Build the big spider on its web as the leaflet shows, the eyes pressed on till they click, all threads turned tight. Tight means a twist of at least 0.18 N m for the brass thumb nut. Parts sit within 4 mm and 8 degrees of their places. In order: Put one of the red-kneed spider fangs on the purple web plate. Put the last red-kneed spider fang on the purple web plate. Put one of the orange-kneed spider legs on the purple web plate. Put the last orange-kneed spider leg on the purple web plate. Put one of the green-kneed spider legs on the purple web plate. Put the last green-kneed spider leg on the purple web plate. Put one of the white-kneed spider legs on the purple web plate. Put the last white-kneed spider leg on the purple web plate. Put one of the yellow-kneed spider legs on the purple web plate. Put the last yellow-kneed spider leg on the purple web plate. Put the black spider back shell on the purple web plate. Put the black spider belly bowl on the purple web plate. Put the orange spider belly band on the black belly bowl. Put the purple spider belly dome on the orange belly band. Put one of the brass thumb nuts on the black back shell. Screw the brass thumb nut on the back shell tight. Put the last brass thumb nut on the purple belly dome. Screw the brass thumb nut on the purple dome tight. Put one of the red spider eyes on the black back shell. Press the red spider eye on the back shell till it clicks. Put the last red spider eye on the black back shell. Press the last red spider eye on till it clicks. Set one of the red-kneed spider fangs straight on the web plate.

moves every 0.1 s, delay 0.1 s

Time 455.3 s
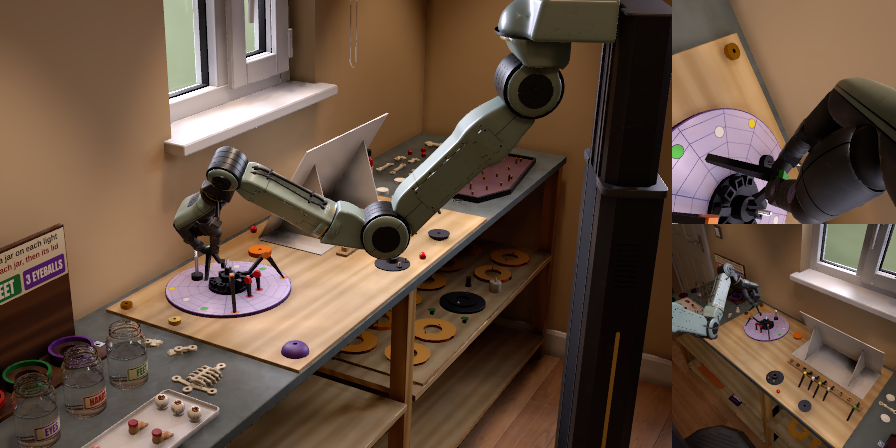C522 R426711733526587541408510537000t520546648i522568650m508554576r486552567e520686704

R500504502
hold
hold
hold
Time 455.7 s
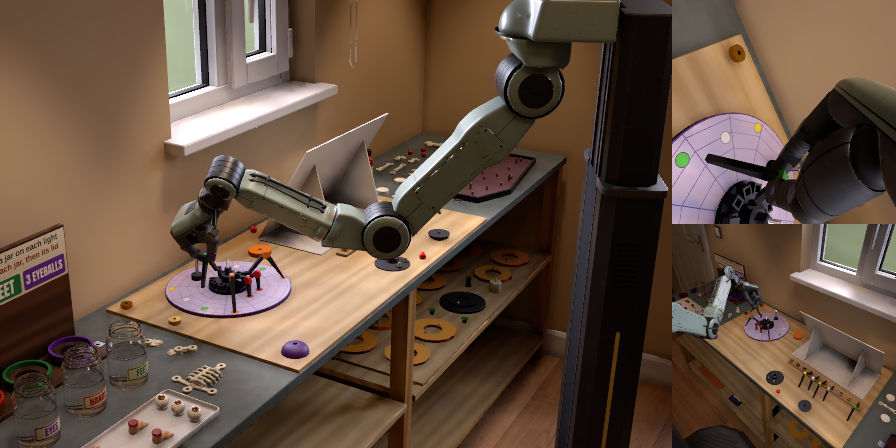C522 R425713734525588541407509537000t520546648i522568650m508554576r486552567e521687705

hold
hold
R501500501
hold
hold
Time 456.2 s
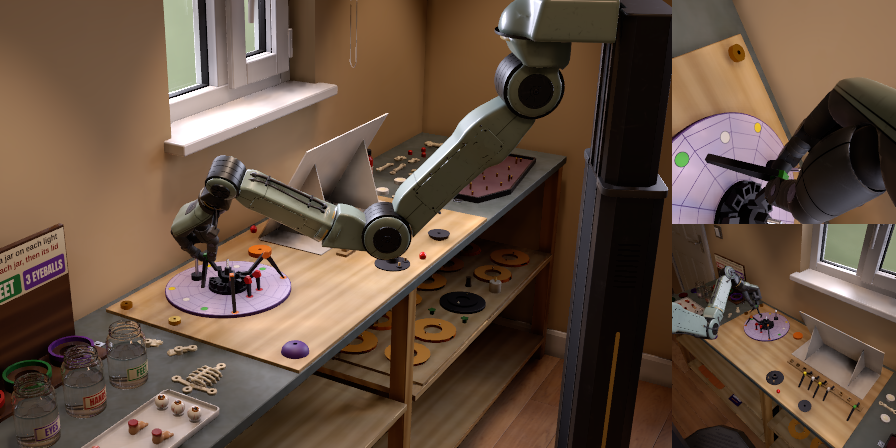C522 R425713734525588541407509537000t520546648i522568650m508554576r486552567e521687705

hold
R501504500501501501500
R502509499503501502500
R502511499
R501509500
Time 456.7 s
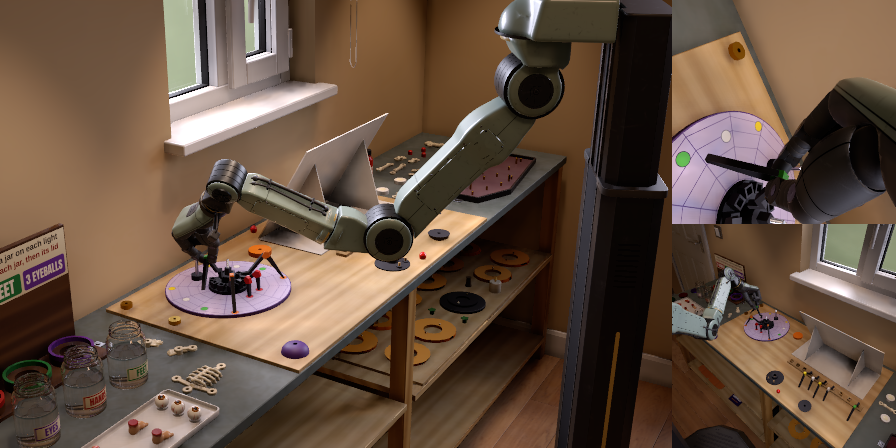C522 R426716734524587543408507538000t520546648i522568650m508554576r486552567e523689704

R500507501
R500506500
R500504500t502507498
R499503500
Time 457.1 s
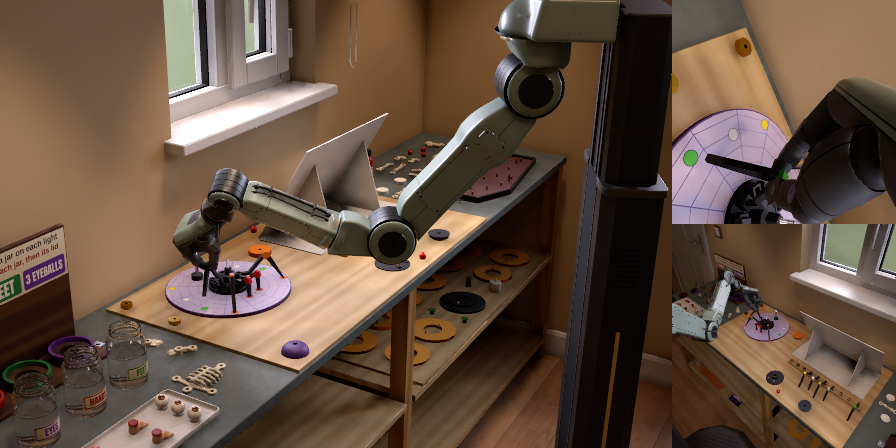C522 R426719734524587543408507538000t520546648i522568650m508554576r486552567e524689704

R498501501
R498500501
R498501502
hold
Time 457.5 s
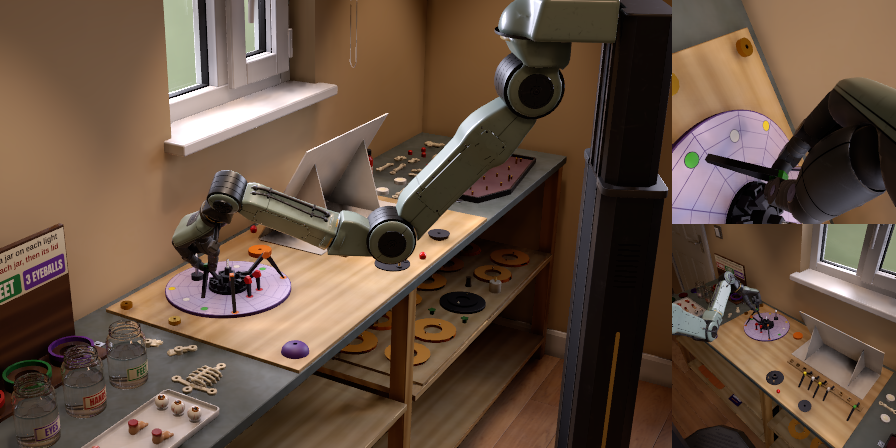C522 R425720735524587543408507538000t520546648i522568650m508554576r486552567e523689704

R500500502
R501499502
R501500503
R501502502501500501500
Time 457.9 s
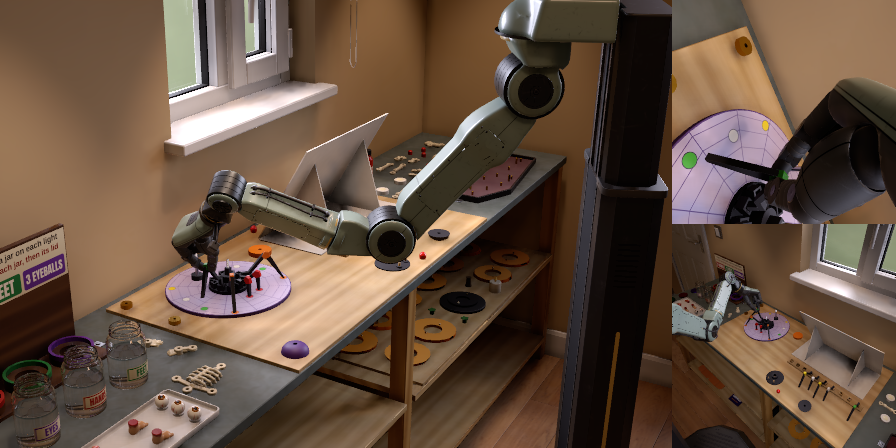C522 R425719735524587543408506538000t520546648i522568650m508554576r486552567e524689705

R503505496506500503500
R505508491512500505500
R506510489515499507500
R506511489514499507500
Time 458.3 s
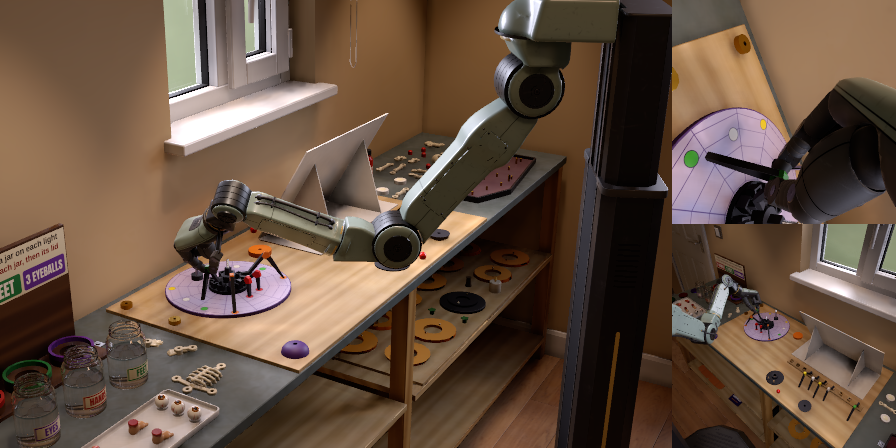C522 R426722734519583553408497538000t520546648i522568650m508554576r486552567e530694701

R504509493509499504500
R501506497
hold
R500501500
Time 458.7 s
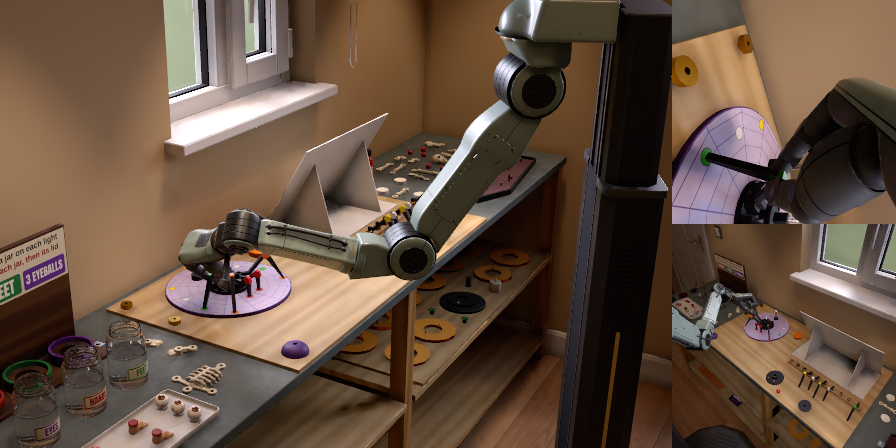C522 R428725732514577562408488536000t520546648i522568650m508554576r486552567e533696699

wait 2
Rt501504499i500496499
R500502500t500499500i500499500
Ri500501500
R500500500
Rt500499500i500501500
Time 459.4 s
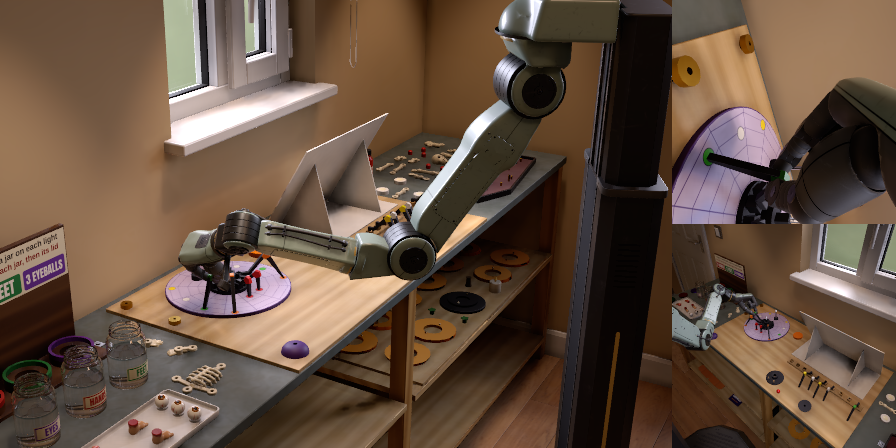C522 R428725731515577562407489536000t520544648i522570650m508554576r486552567e533696699

R500498500i500501500
R500496500t500494500i499505500m500500501r500500501
R500494500t500494500i499505500m500501504r500498505
R500488501m500498508r501497508
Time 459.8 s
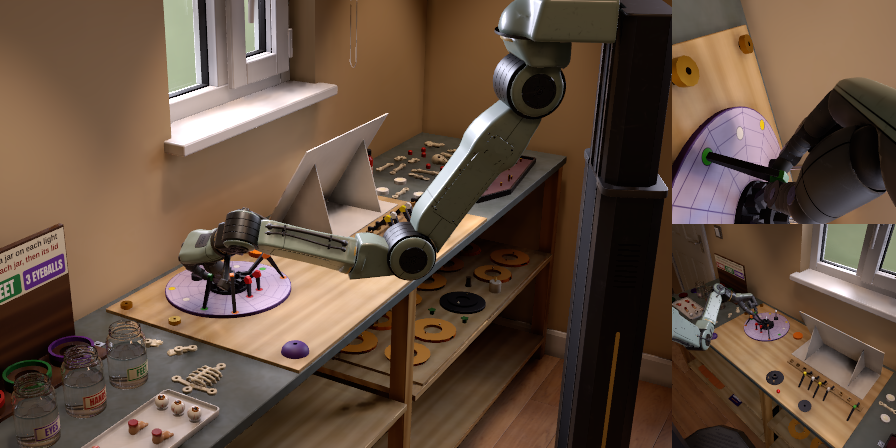C522 R428723731514577562407489536005t520540648i522574650m508555577r486551569e533696699

R503483503t500497500i499502500m500496507r501497508
R513484514499502500500t500498501m500499507r500499506
R524489527498505501500m499500506r500500504
R534492540497510502500m499501504r500500503
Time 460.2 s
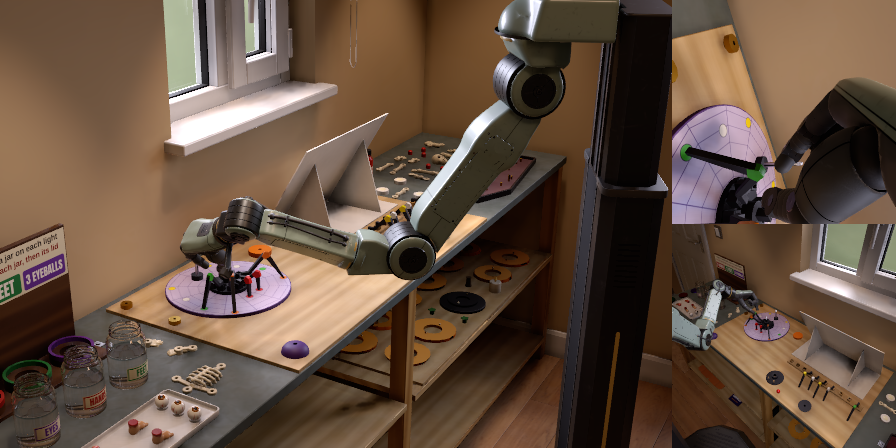C522 R433717737516579560409488539009t519536649i521576650m508552587r486548578e535698702

R540494547495514502500m500500503
R542495550494516502500
R543495550495517502500
R543496550495517502500
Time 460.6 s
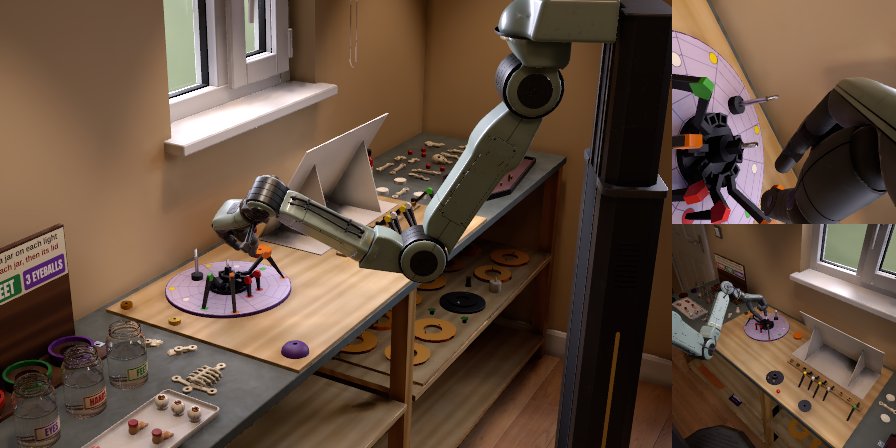C522 R452715758525584548421489560009t519536649i521576650m508552590r487548580e543702710

R543497551495517502500
R544497551496517503500
R544498551496516504500
R544498551496516504500
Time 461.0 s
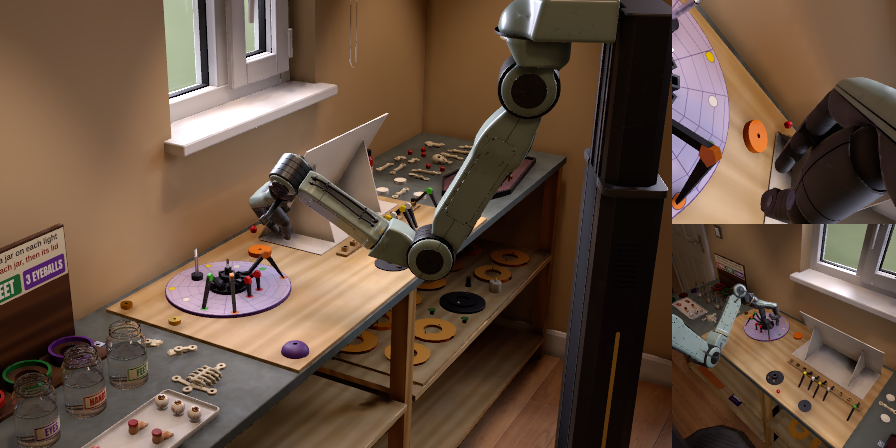C522 R469714777530588536436490576009t519536649i521576650m508552590r487548580e550704718

R544498551496516504500
R544499551496516504500
R545499551497517504500
R545499550497517504500
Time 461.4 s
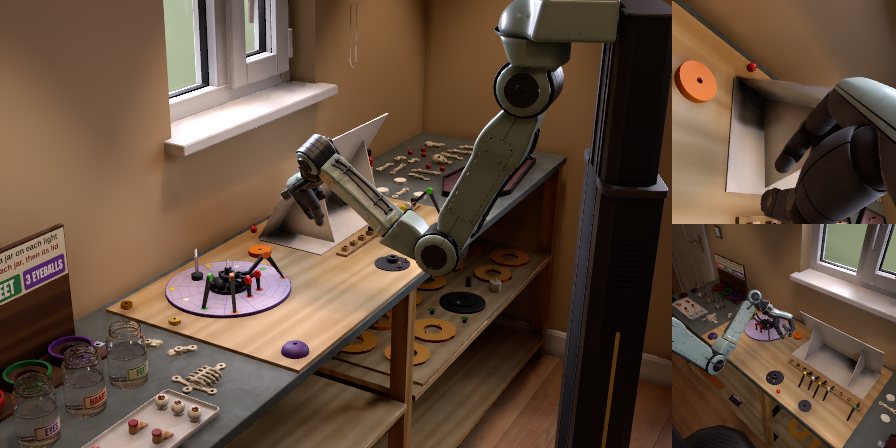C522 R492714801531593521460493591009t519536649i521576650m508552590r487548580e554705726

R544499550497516505500
R544499550498516505500
R545499550499516505500
R545500550499516506500
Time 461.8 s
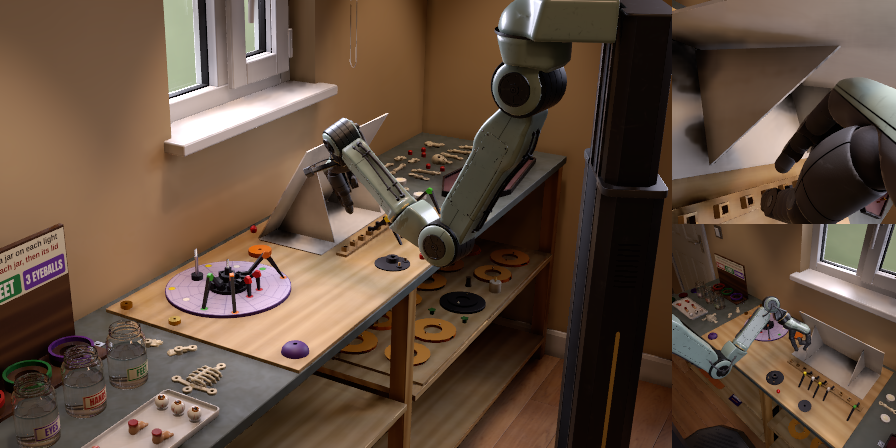C522 R509713820527596511481495598009t519536649i521576650m508552590r487548580e558703736

R545500550499516506500
R545500550499516506500
R545500550500516506500
R546501550500517506500
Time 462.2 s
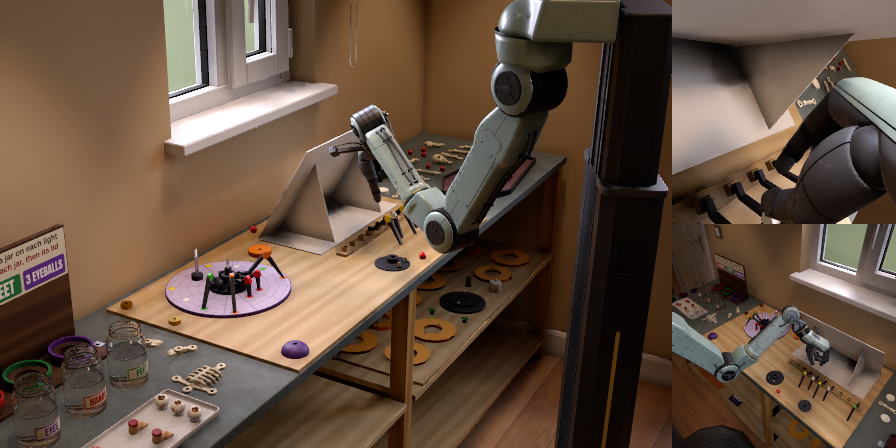C522 R529714841519598502506497600009t519536649i521576650m508552590r487548580e563700749

R545501550500517507500
R545501550501517507500
R545502548502518507500
R540503543502517507500
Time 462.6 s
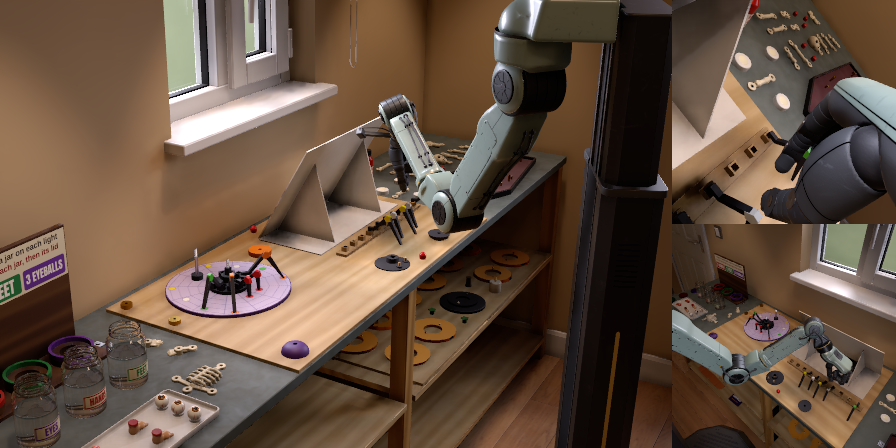C522 R549715863509600498532500595009t519536649i521576650m508552590r487548580e568693763

R534503538503515506500
R525504528503511504500
R516504518502507502500
R506502509
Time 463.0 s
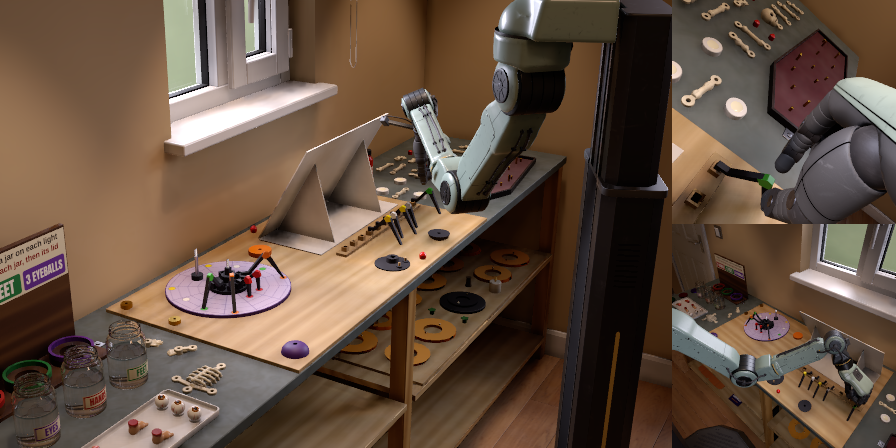C522 R563717877500600499550501586009t519536649i521576650m508552590r487548580e572688771

R501500502501501500500
hold
hold
hold
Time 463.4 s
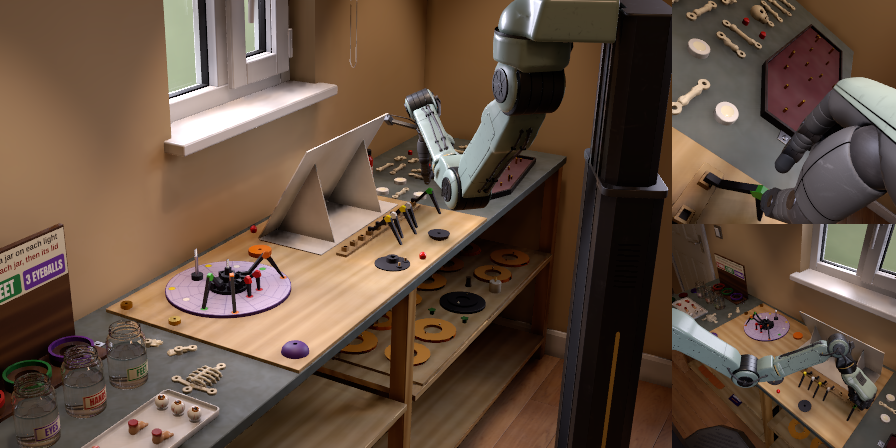C522 R564717878499600500552501585009t519536649i521576650m508552590r487548580e572688772

hold
R499500500
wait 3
R500507499
R501513499
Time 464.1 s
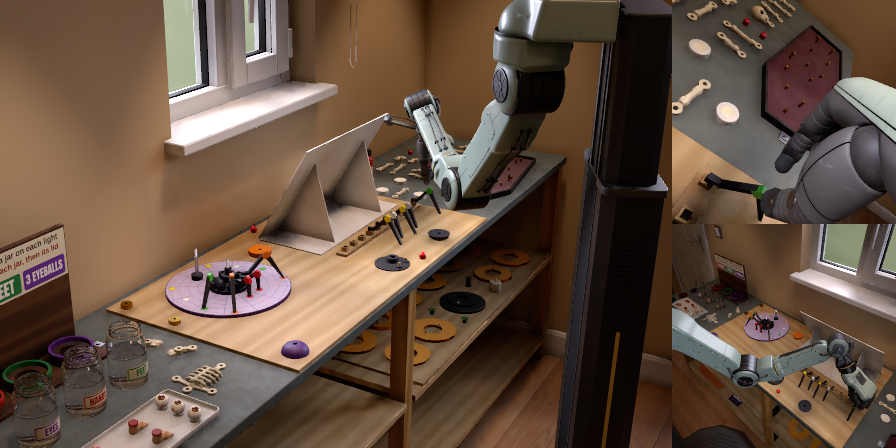C522 R564717878500600500552500586009t519536649i521576650m508552590r487548580e572688771

R501517499500501500500
R501515500
R500513500
R500509500t500503500i500499500
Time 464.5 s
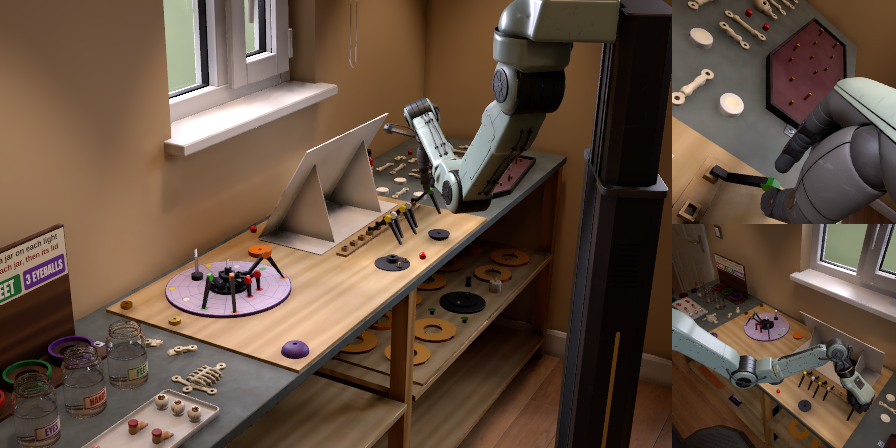C522 R564725878500600500553501585009t519536649i521576650m508552590r487548580e573689770

R500505500t500506499i500496500
R500503499
Rt500505500i501495500
Ri501495500
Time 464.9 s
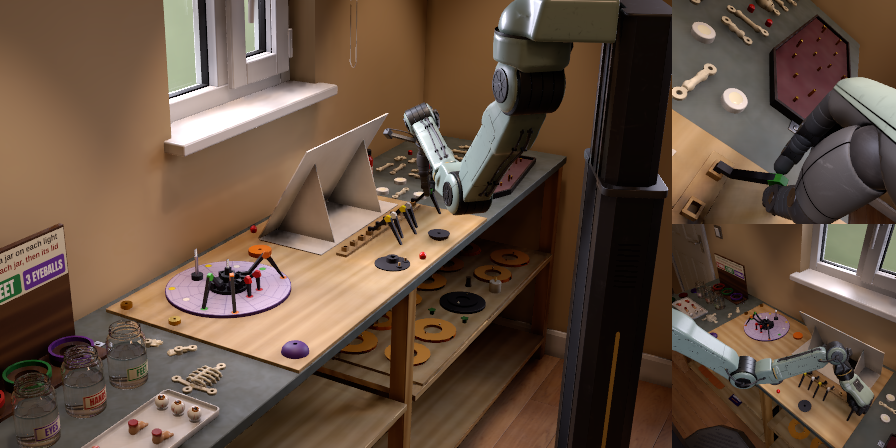C522 R564726878500600500553500585002t520542648i521572650m508552590r487548580e573690769

Rt500503500i501495500
Rt500504500i500495500
Rt500501500i500499500
R500499500t500505498i500496498m500500499r500500499
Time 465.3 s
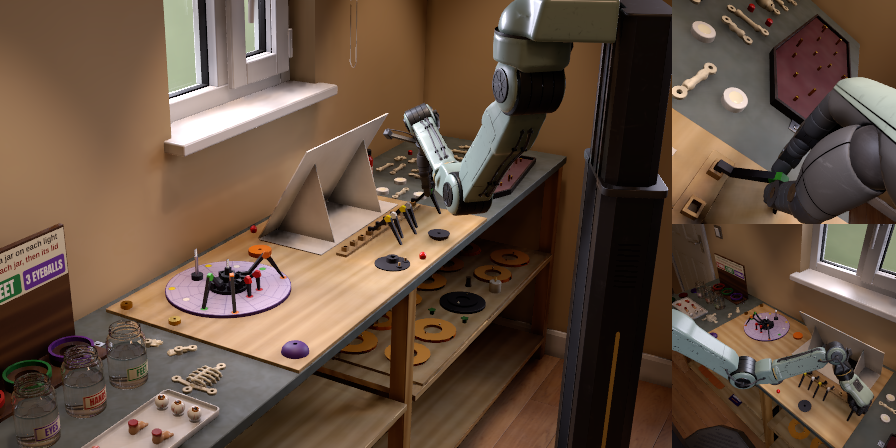C522 R564726878500600500553500585000t520544649i522568651m508552590r487548580e573690769

R500496500t501509497i502492497m500499496r500500496
R500491500t501510497i502490497
R500487500m500500496r500500496
R498484499m500500496r500500497
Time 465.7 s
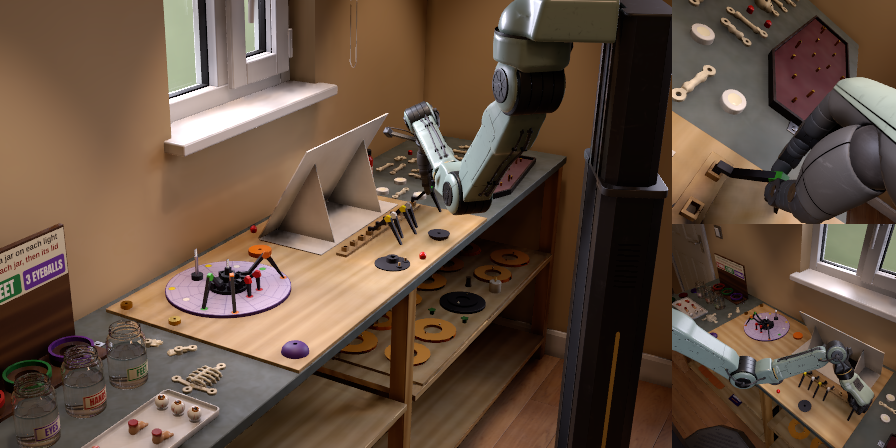C522 R564724878500600500553500585000t520545648i522568650m508551586r487548576e573689770

R491478493501500500500t501509497m500500496r500500497
R483473484503499499500m500500496r500501497
R472473471505495499500
R464476460505491498500m500500496r500501497
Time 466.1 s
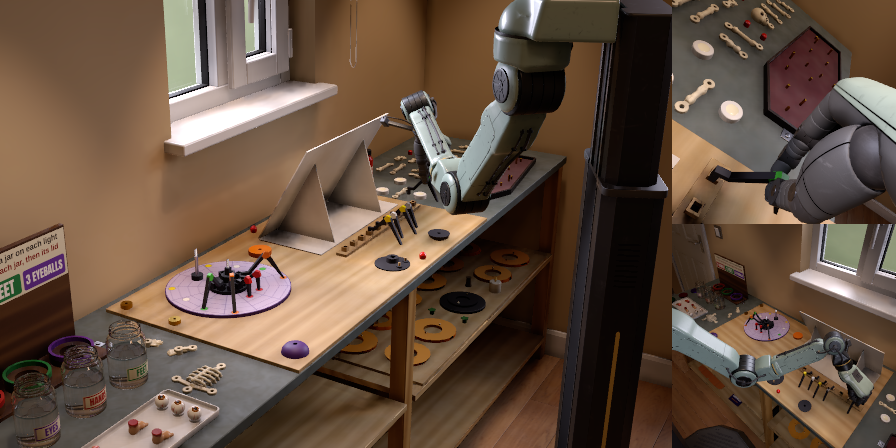C522 R557712871500600505550496587000t519545648i522567650m508552581r487549572e570692766

R460481453505488498500
R460485450504486498500m500501497r500501497
R460488448504485498500
R459490448503485498500
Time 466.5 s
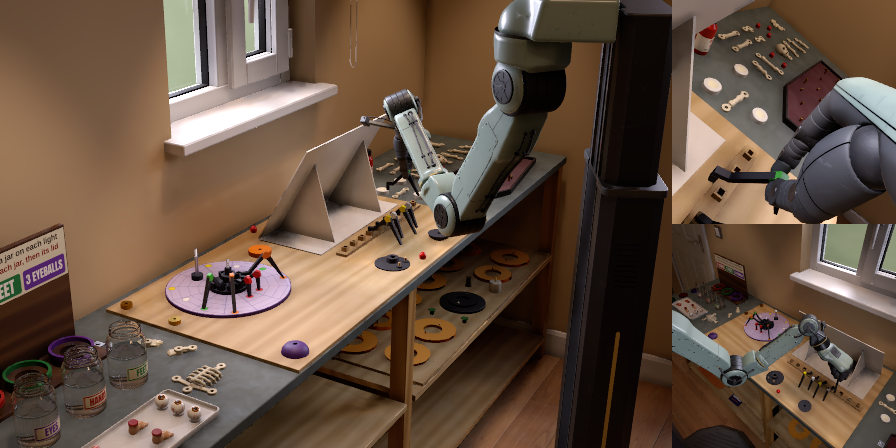C522 R541705853502599512534488593000t519545648i522567650m508552577r487550569e566700750

R459493447502485498500m500501498r500502499
R459494448502484498500
R458496448502484499500
R458497448502483499500
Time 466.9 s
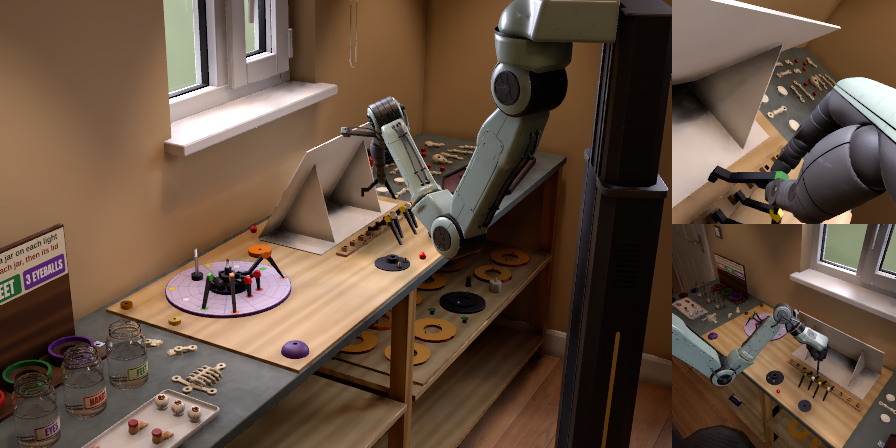C522 R521701828501598518509482598000t519545648i522567650m508554575r487552567e564705736

R457498449502483498500
R456499450501483498500
R455501450501482498500
R454503451501482498500
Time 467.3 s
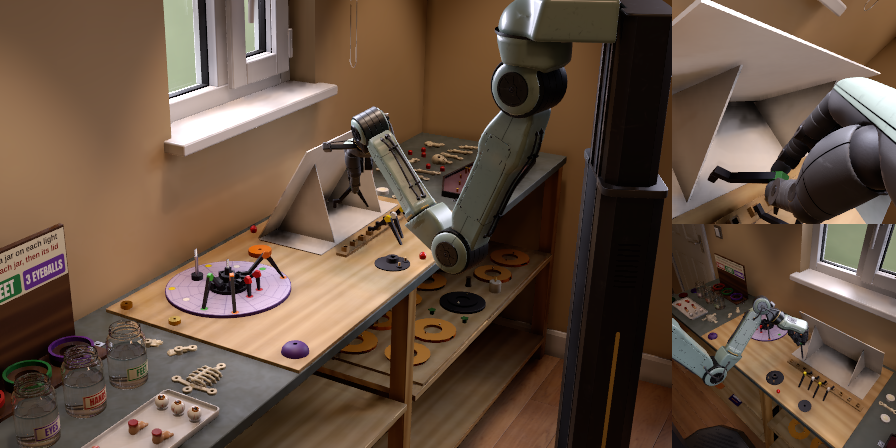C522 R502701807500598522483478596000t519545648i522567650m508554575r487552567e563708726

R453503453501481499500
R452504454501481499500
R450507455502481498500
R449509457502481497500
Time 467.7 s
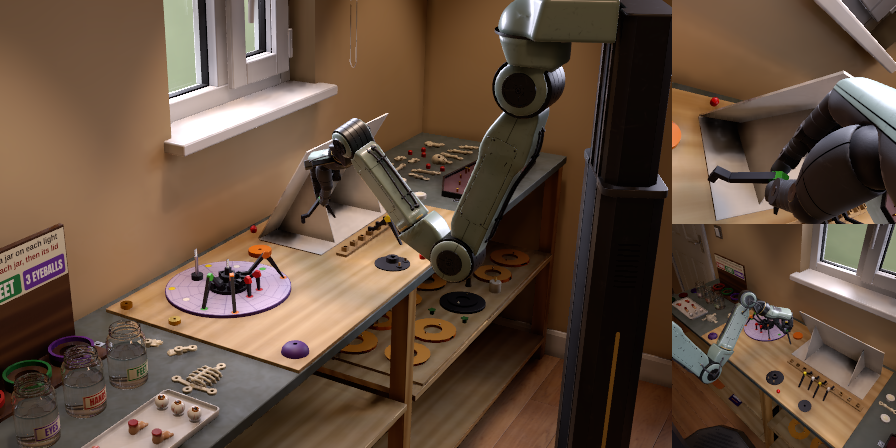C522 R484702789497597524460477589000t519545648i522567650m508554575r487552567e560708720

R447511460501480497500
R447512464502480498500
R450515470502481498500
R457516476502483498500t503509497i501490496
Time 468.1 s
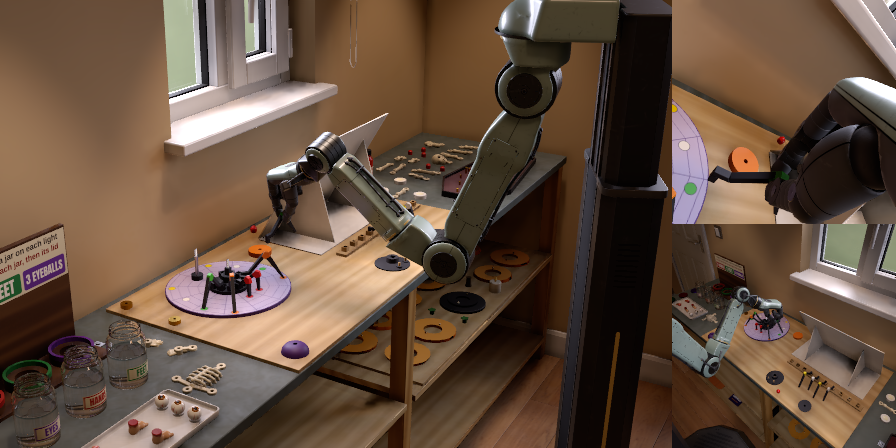C522 R461707773495596527435476572000t519545648i522567650m508554575r487552567e554706717

R469515485501488499500
R481514492500493500500
R490508496
hold
